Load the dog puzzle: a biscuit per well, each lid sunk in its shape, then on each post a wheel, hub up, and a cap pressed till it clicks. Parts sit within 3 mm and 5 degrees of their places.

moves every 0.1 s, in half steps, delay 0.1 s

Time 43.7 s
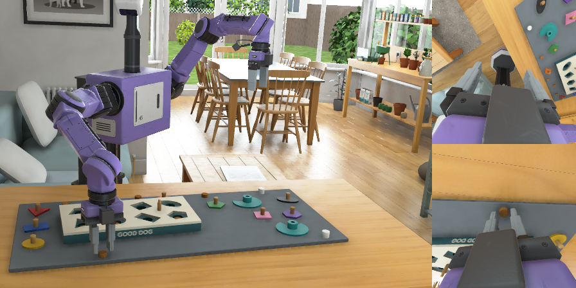C516 R438662556500600500413500451024e397586626 L542579724500600500456500410094e494534792

R500508500500500500495
hold
R500502500500500500496
hold
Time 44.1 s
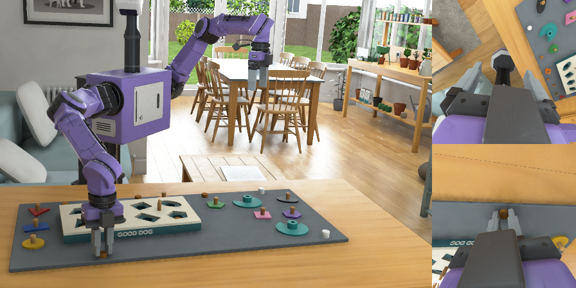C516 R438663556500600500413500450019e398587626 L542579724500600500456500410094e494534792

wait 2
R500500502
R504486508
R507470516500502500500
R515450529500510498500
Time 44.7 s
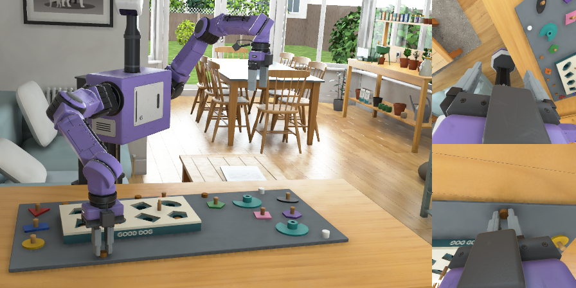C516 R438662557500600500413500451019e396586626 L542580724500600500456500410094e494534792

R522440545500520500500
R531440565500532500500
R537446581500540500500
R548458602500546500500
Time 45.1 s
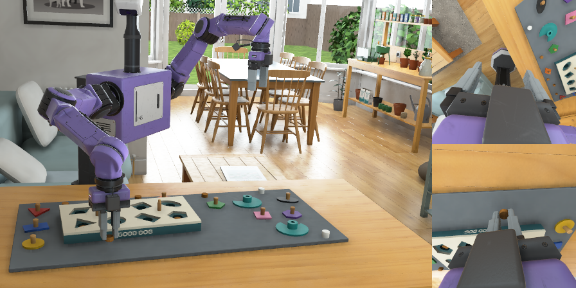C516 R443653565500600499407500463019e388584628 L542579724500600500456500410094e494534792

R557470620502548500500e452520508
R565482634502548500500
R565490636502548500500
R559498622502550500500
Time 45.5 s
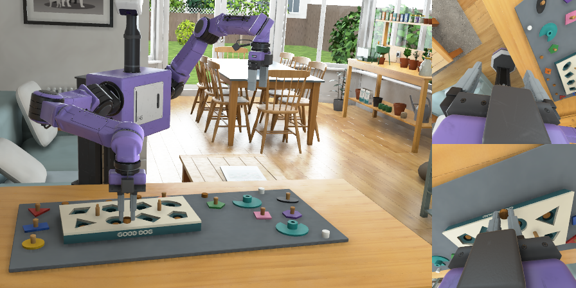C516 R452649585500600499401500489019e381586629 L542579724500600500456500410094e494534792

R548506602502550500500
R535512577502550500500
R526516557502548500500
R517516537500542498500
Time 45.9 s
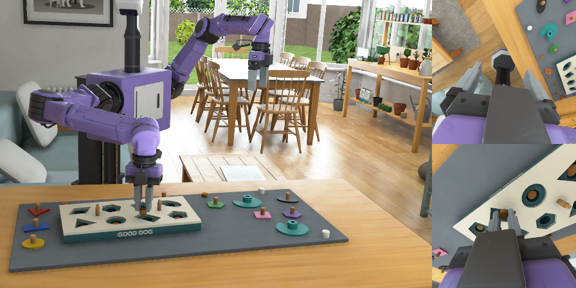C516 R459650598500600500401500513019e381586629 L542579724500600500456500410094e494534792

R511518526500532498500
R507516514500520498500
R502514506
hold
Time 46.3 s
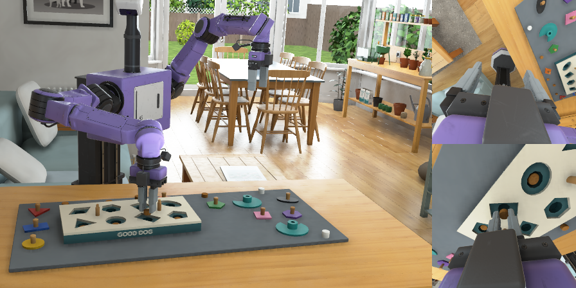C516 R461653602500600500405500530019e382585629 L542579724500600500456500410094e494534792

hold
R500502500
hold
hold
hold
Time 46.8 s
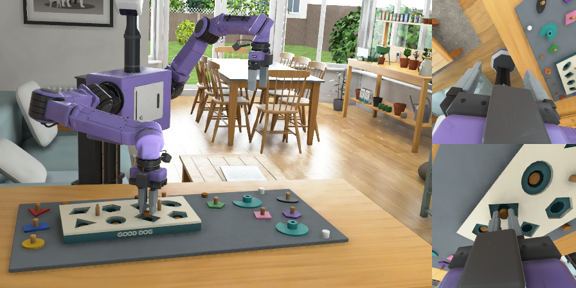C516 R461653602500600500405500531019e382585629 L542579724500600500456500410094e494534792

R500508500
R498518500
R498524500
R498526500
R500520500
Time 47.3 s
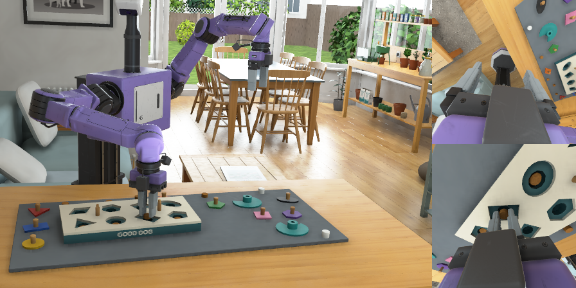C516 R460656602500600500405500531019e383585629 L542579724500600500456500410094e494534792

R500514500
R500508500
R500504500500500500510
R500502500500500500506
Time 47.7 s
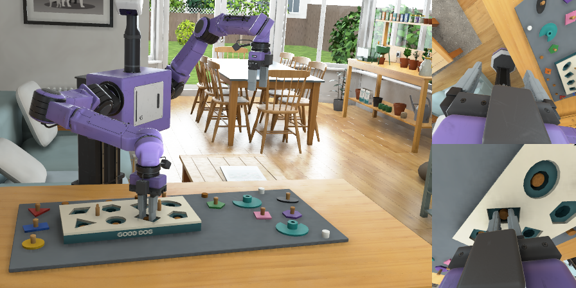C516 R460658602500600500405500531023e383585629 L542579724500600500456500410094e494534792

hold
hold
R500498500
R500490500
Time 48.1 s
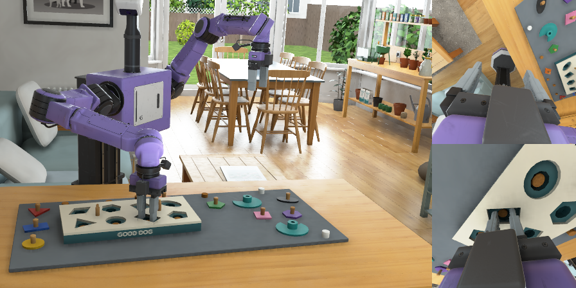C516 R460659602500600500405500531025e383585629 L542579724500600500456500410094e494534792

R500480500
R500478502
R500480502
hold
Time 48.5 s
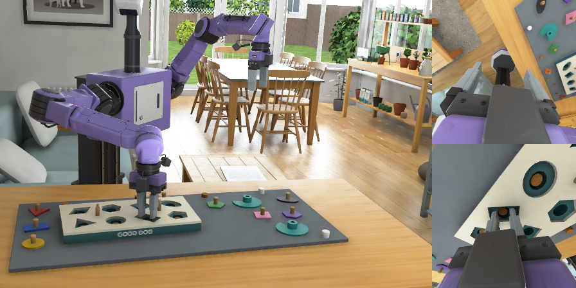C516 R460656602500600500405500531025e383585629 L542579724500600500456500410094e494534792

hold
hold
hold
R500498498492502504475
R498494496482504507500
